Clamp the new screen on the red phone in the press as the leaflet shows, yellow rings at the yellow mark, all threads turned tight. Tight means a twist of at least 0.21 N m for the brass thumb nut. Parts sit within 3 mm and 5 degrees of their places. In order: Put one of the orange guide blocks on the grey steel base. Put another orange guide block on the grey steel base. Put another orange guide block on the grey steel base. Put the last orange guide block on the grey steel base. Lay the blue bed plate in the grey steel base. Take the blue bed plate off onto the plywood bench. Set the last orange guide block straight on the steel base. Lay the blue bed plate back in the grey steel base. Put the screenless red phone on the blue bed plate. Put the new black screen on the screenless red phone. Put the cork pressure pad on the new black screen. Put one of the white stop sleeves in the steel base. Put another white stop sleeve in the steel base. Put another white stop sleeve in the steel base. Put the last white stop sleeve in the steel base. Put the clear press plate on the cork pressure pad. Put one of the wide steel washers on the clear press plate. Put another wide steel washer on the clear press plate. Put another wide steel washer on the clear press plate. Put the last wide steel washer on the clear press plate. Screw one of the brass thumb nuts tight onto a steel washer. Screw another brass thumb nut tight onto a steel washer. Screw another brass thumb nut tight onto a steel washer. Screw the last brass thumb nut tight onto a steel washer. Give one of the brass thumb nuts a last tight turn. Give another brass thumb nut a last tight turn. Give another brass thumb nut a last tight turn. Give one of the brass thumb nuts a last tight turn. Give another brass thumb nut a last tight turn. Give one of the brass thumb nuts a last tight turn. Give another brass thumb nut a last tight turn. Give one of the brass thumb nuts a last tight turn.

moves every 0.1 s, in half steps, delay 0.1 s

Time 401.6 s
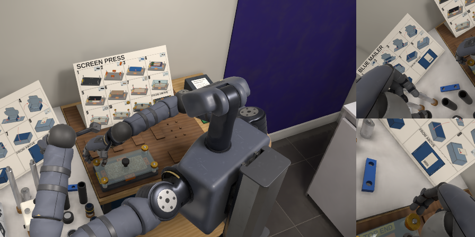C543 R446811515500600500406500535039t515520624i524574625m507574625r490539563l478540557e528768562 L431748462501600500555499416014t515473624i515433625m506457574r490460566l479461560e444733369

R502476501500496500500r500501502l501499502
R514470507500486500500r500501502
R538472518500468500500
R559478530500452500500
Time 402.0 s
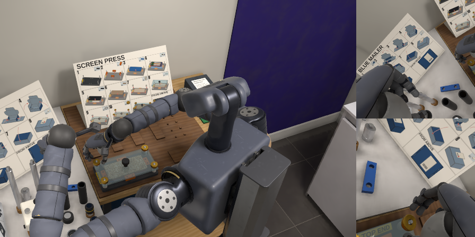C543 R448806516500600500404500527038t515520624i524573625m507573625r490540566l479539559e532766567 L431748462501600500555499416014t515473624i515433625m506457574r490460566l479461560e444733369

R574484537500442500500e590480567
R581490540500438500500e601476565
R584494540498436499500
R584494540498434499500
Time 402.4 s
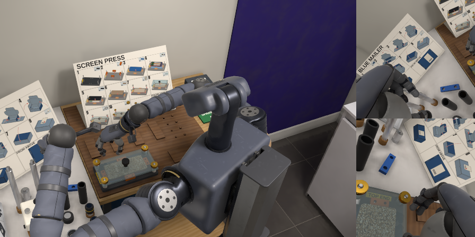C543 R464803523500600501401500485038t515520624i524573625m507573625r490540566l479539559e553761580 L431748462501600500555499416014t515473624i515433625m506457574r490460566l479461560e444733369

R583494541498434499500
R583500541498436499500
R581508540498436499500
R570520535498440499500
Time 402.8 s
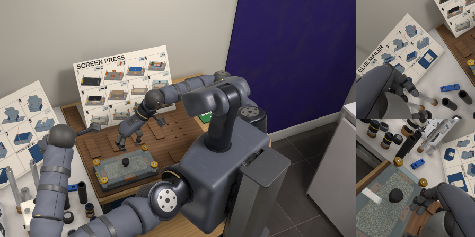C543 R482803532500600500419500441038t515520624i524573625m507573625r490540566l479539559e572759586 L431748462501600500555499416014t515473624i515433625m506457574r490460566l479461560e444733369

R552534527499448497500
R530538516501460498500
R514532507500474500500
R506520502498486499500
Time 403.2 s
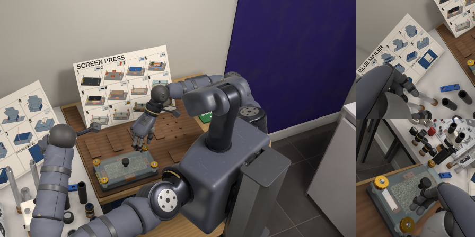C543 R491809537499600501444500417038t515520624i524573625m507573625r490540566l479539559e577762586 L431748462501600500555499416014t515473624i515433625m506457574r490460566l479461560e444733369

hold
R500502500501498498500
hold
hold
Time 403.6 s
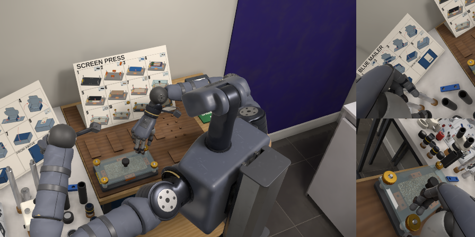C543 R492811537500600500448500414038t515520624i524573625m507573625r490540566l479539559e576762586 L431748462500600500555499416014t515473624i515433625m506457574r490460566l479461560e444733369

Rt500504500i500495500m500495500
hold
Rm500495500
Rt500503500i500495500m500495500
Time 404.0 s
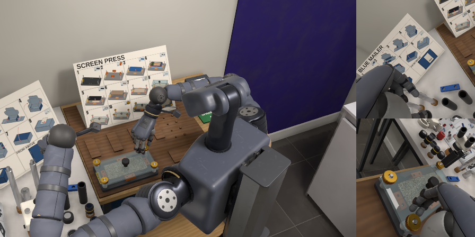C543 R492811537500600500448500415030t515523624i524569625m507569625r490540566l479539559e576762586 L431748462500600500555499416014t515473624i515433625m506457574r490460566l479461560e444733369

Rt500503500m500495500
Ri500495500m500495500
Rt500503500i500495500m499500500
Rt500504500i500495500
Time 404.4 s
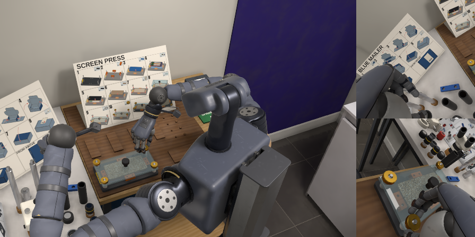C543 R492811537500600500448500414024t515526624i524564625m507565626r490540566l479539559e576762586 L431748462501600500555499416014t515473624i515433625m506457574r490460566l479461560e444733369

Ri499498499m500496498
Rt502516495i498493497m500490496r500500498l500500498
Rt502523492i498489496m500486495r500500497l501500497
Rm499488495
R499500502500520500500i499488496m499487495r500500497l501501497
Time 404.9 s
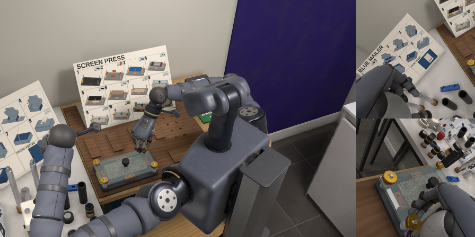C543 R492811537500600500448500414020t516529624i524562625m506564625r490540564l479539557e576762586 L431748462501600500555499416014t515473624i515433625m506457574r490460566l479461560e444733369

R497500501500556500500r500500497
R497500501502580501500t502523492m500486495l500500498
R497500501501588503500t505526490i497489496m500484494r500500497l500500498e535522495
R498498503499584502500t508529489i496487496m499483493l500500498e524548485
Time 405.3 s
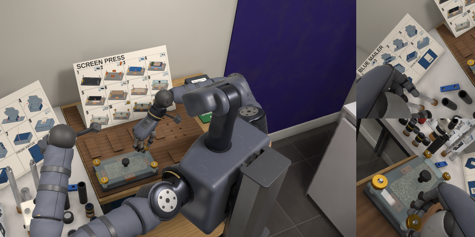C543 R492811537501600501418501443018t510529623i525561625m506564625r490540561l479540555e583763586 L432748462500600500555499416014t515473624i515433625m506457574r490460566l479461560e444733369

R498498503499552502500t511531488i496487495m499482492r500501497l500501498
Rt514530488l500501498
Rt516531488
Rr499501499
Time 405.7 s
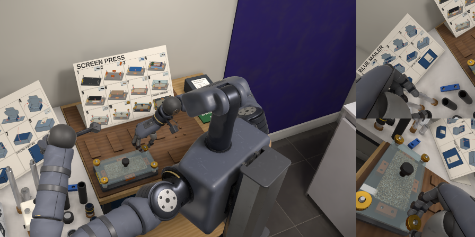C543 R492811537500600500404500470018t507529623i524560625m508564626r491541557l479541552e584768584 L431748462500600500555499416014t515473624i515433625m506457574r490460566l479461560e444733369

R500500500500500500500t517531487m497481491r499501499l500501499
hold
Rt518532487r500501499
R499500502
Rt515526491i498489496m500486494
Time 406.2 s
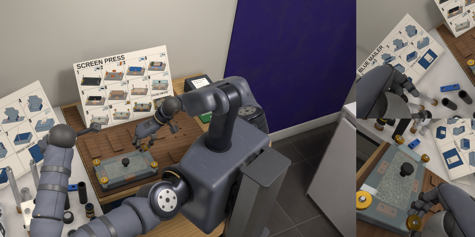C543 R492811536499600500405499470018t508529623i524560625m505564626r490542556l478542551e584768584 L431748462500600500555499416014t515473624i515433625m506457574r490460566l479461560e444733369

R501500503t506510498i499496499m500495498
R499498504501504498500t499500500i500501500m500501500r500499500
Rt499498500i500502500m500502500
Rt499497500i500503500m500503500
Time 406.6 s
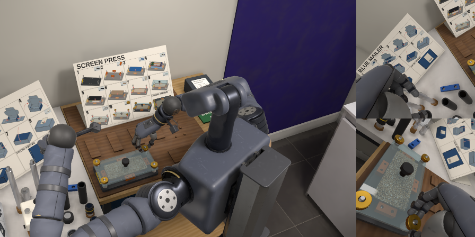C543 R492811537500600500404500471021t508528624i524562625m505565626r490542556l478542551e584768584 L431748462500600500555499416014t515473624i515433625m506457574r490460566l479461560e444733369

Rt500496500i499503500m500504500
Rt503492500i500509500m501508500r500500503l500499501
Rt505494501i499510500r500499503l501498505
Rt506496501i500507500r500499507l500498504
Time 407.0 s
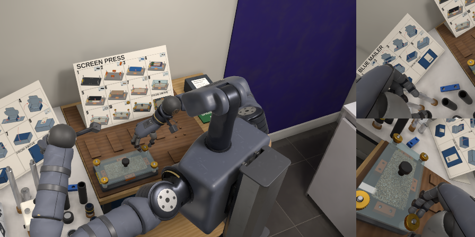C543 R492811537500600500404500471033t509522624i524569625m505571626r490541558l478541552e584768584 L431748462500600500555499416014t515473624i515433625m506457574r490460566l479461560e444733369

Ri500502500m501501499l501498504
Rt503500500l500499504
Rr500500502l501500504
R501496498r500500502l500500502
